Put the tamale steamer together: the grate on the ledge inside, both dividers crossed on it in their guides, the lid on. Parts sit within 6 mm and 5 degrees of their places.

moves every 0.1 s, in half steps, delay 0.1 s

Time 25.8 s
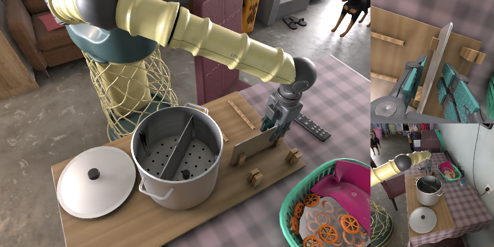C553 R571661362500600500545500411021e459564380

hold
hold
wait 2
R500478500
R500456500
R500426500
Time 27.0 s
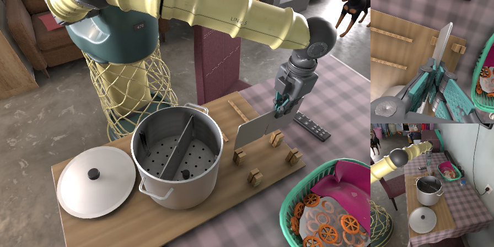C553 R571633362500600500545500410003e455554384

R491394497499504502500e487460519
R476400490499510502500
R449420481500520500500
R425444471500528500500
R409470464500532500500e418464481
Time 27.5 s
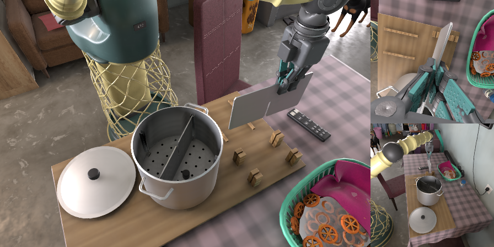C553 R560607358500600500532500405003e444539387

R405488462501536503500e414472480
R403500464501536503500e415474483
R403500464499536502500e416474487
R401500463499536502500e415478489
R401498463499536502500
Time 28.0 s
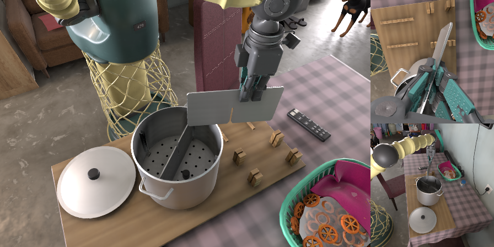C553 R537606349500600500502500400003e425533383

R401500463501536503500
R400500465501536503500
R406500467499534502500e421490497
R413498469499530502500
R432498475499524502500
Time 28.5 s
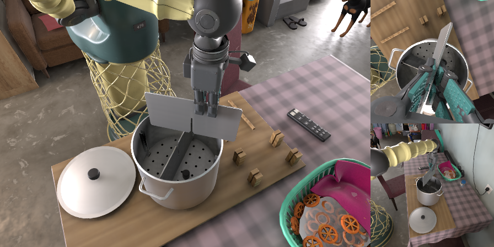C553 R511607339500600500469500405003e402529381

R457498484500516500500
R480498496
hold
R502498501501500503500
hold
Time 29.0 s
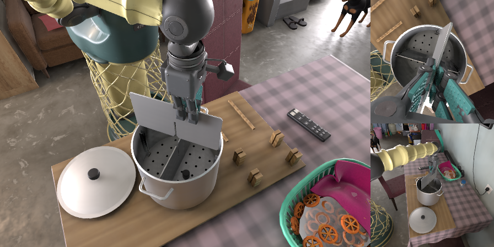C553 R502607336500600500460500408003e393527382

hold
hold
hold
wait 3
R499500504
R501506504
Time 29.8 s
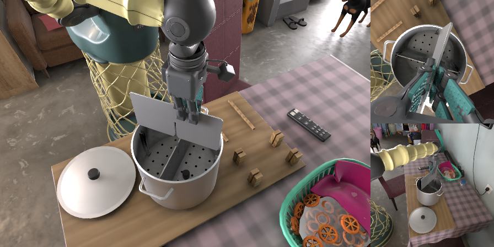C553 R502607336500600500460500408003e394528382

R501512503501500498500
R499516502
R497520501
R499522502
R501524503
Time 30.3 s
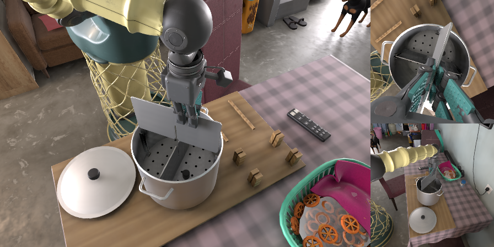C553 R502613336501600501460501408003e394529380

R502526501e501512490
R500528500
R500530500
R501534503
R501540503
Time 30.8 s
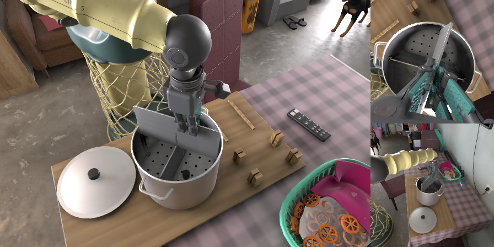C553 R502620336501600501460501408003e394531379

R499550502
R499560502e508522484
R500566500e508526482
R500566500e512524483
R499560502e511520487
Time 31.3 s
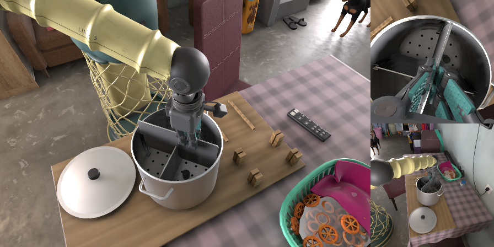C553 R503636336501600501460501408003e396536375

R499550502e510518489
R501534503
R501524503
R501516503
R499510502
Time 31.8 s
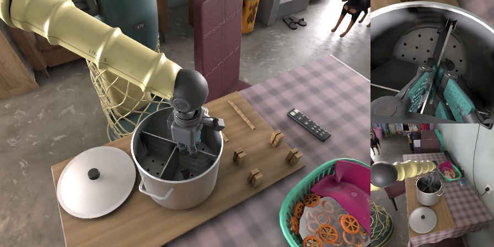C553 R503647336501600501460501408003e399540372

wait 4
R500500500
R500502500
hold
hold
R500498500
hold
hold
hold
R501500503500500500516
hold
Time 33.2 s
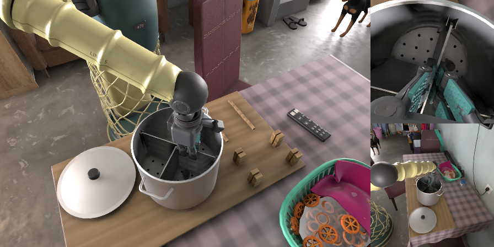C553 R502648336501600501460501408003e399541372

hold
hold
R500492500
R500474500
R497448501500500500540
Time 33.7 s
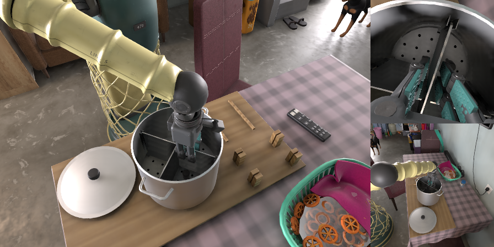C553 R502648336501600501460501408022e399540372

R489420501499500502540e477470520
R470412501499500502540e458470520
R437430500498500499528e429474519
R408460499500500500500e406484515
R391482498e399494513
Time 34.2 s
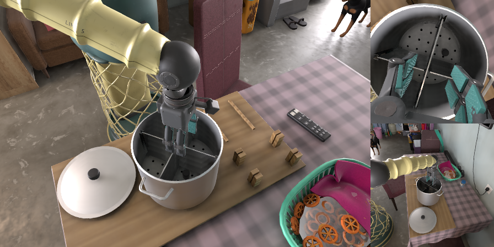C553 R495630336500600500460500408066e389533377

R389496499e395504512
R391502500e394510514
R389506499499500502500e396516516
R389514499e398522515
R392528500e403530514
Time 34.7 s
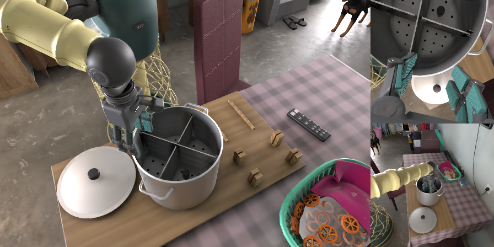C553 R466628335501600500460500408066e360535380

R399544500e410536510
R405558500501498503500e420542507
R416572500e429546504
R425580498e441548501
R435582500e450546498
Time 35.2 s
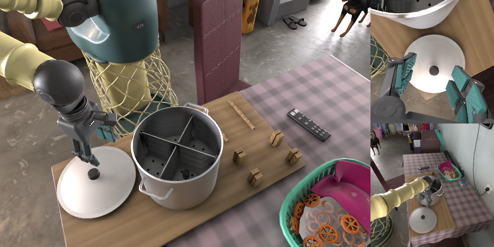C553 R439641335501600500461500408066e336545383

R447576501e461540498
R461558502
R477534501
R491512501
hold
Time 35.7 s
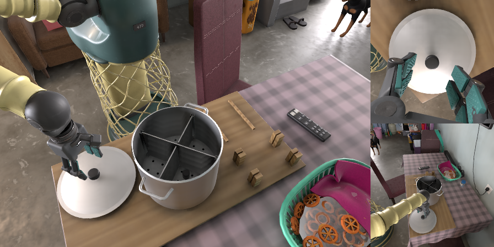C553 R426659335500600501461500408066e326555383

hold
hold
R500500500
hold
R501512503
R501528503
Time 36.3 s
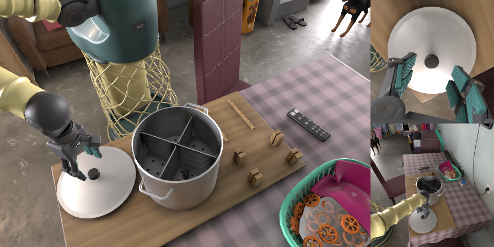C553 R426659335500600500461500408066e326555383

R501544503e504516487
R501554503e505522485
R499554502
R502544501
R501532503
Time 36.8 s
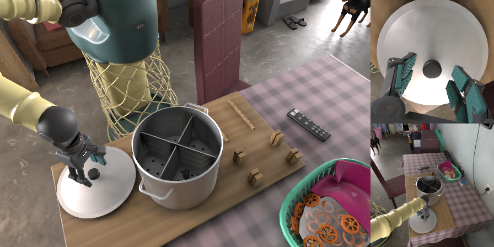C553 R426672335499600501461500408066e329558379

R501524503
R499514502
hold
hold
R502498501498500499460
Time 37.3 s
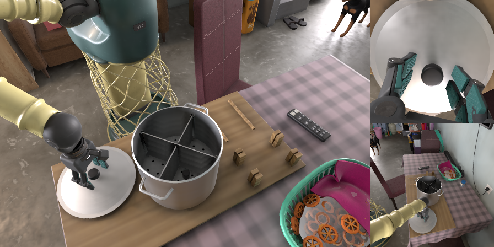C553 R426677335500600500461500408066e331559377

R502498501500500500460
R502498501500500500460
R500500500500500500460
R499500502500500500490
R499500502500500500490
R501500503500500500490
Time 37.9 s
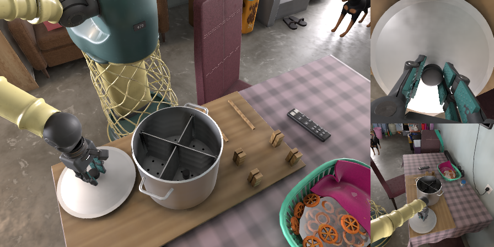C553 R426676335500600500461500408034e331559377

hold
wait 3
R500480500e490502505
R500456500
R502428501
R501408503e479476527
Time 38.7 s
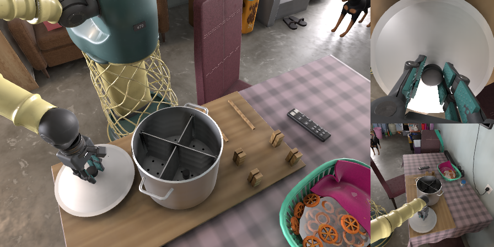C553 R426671335500600500461500408033e329559379

R501394503e476476528
R500392500e482472528
R502392501e486468529
R504392501e489470528
R504390501
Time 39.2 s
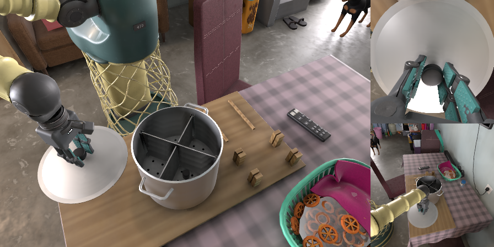C553 R426643335500600500461500408033e323552386

R510394501
R535410503e530456510
R564428504e554454497
R589462504
R603488507
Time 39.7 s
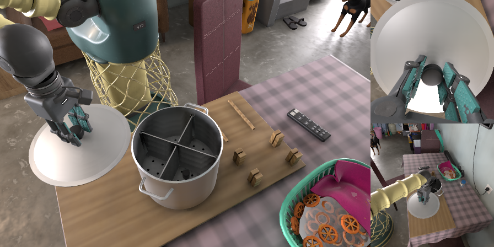C553 R438620336499600500461500408033e334538389

R607502508e595466475
R607504508e594474476
R605504507e595478479
R606504510e597482481
R607504508e596484483
